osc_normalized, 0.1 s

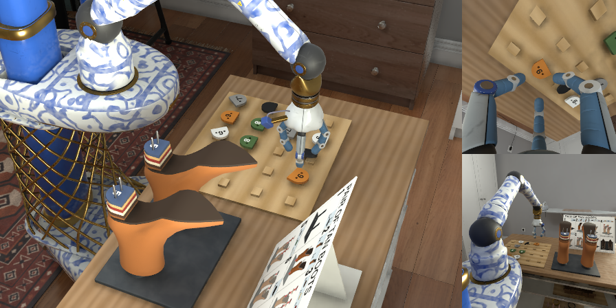R 625 -81 101, 0 0 -100, -18 98 0, 52, tips 0 -34 146, 30 17 146, -30 17 147. Base. Camera 882 -1193 1100, -27 70 -66, 94 35 -2

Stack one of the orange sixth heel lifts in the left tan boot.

[0.001, 0.004, -0.042, 0.000, 0.000, 0.000, 0.27, 0.000, 0.000, 0.000, 0.000, 0.000, 0.000, 0.000, 0.000, 0.000, 0.000, 0.000, 0.000]
